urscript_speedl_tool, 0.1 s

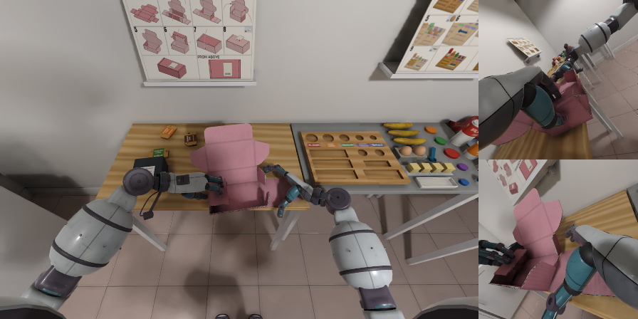R 119 696 380, -90 40 -15, -18 -4 98, 119, tips 21 -45 130, 30 160 131, 6 160 131. L -105 645 344, 41 89 19, -88 44 -17, 42, tips 22 -28 153, 29 -90 155, 6 -90 154. Base. Head 0 52. Camera 718, 0 79 62, 100 0 0

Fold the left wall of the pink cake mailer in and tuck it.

speedl(in_tool([-0.023, 0.036, -0.012, 0.35, 0.00, -0.19]), a=5) # right
rq_move(0) # right
set_thumb([0.000, 0.000, 0.000]) # right
set_index([0.000, 0.000, 0.000]) # right
set_middle([0.000, 0.000, 0.000]) # right
speedl(in_tool([0.000, 0.000, 0.000, 0.00, 0.00, 0.00]), a=5) # left
rq_move(158) # left
set_thumb([0.000, 0.016, 0.000]) # left
set_index([0.005, -0.010, 0.001]) # left
set_middle([0.000, -0.022, 0.000]) # left
set_base([0.000, 0.000, 0.00])
set_head([0.00, 0.00])
